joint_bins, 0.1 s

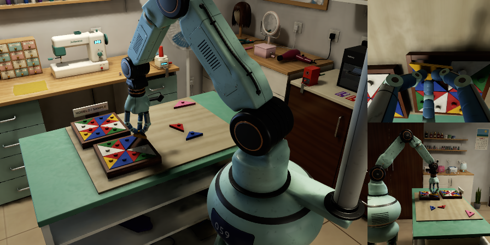R joints 87 33 108 9 35 -137, 8 -503 83, -1 -7 -100, 74 67 -6, 9, tips 0 -12 146, 11 7 146, -10 6 146. Torso joints 301. Base. Camera 592 374 672, -60 -65 -48, -73 68 -1

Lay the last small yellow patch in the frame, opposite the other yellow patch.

128 129 128 128 127 128 0 128 128 128 128 128 128 128 128 128 128 128 128 128
